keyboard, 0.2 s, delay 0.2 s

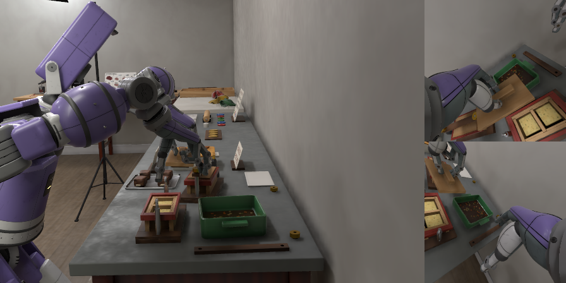R -78 272 964, 0 100 0, 85 0 52, 96, tips 15 -11 123, 23 105 124, 6 105 125, -10 40 66. L -97 279 1222, -4 100 2, -100 -4 1, 13, tips 15 -32 124, 24 -60 125, 6 -60 126, -10 -42 56. Base. Camera 490, -1 20 98, 100 3 0

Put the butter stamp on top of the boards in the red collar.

L> a18 f32 s14 x13
